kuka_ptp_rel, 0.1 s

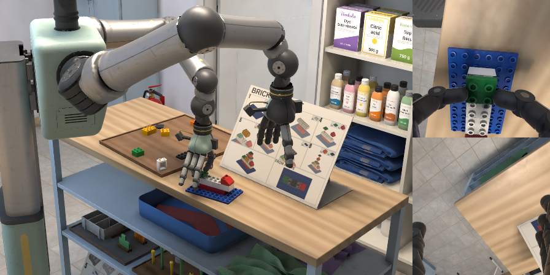R joints 132 40 -134 98 -71 29 51, 550 -303 1143, 0 0 -100, 0 100 0, 126, tips 0 -75 145, 23 74 147, 0 74 147, -23 74 147. L joints 88 20 -109 105 -70 -6 36, 448 59 911, -1 -2 -100, 75 66 -2, 25, tips 0 21 129, 23 -87 141, 0 -21 131, -23 -78 145. Torso joints 822. Base. Camera -65 -1720 1835, 26 88 -39, 96 -28 1

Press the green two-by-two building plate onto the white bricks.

L: GRIP(10.5)
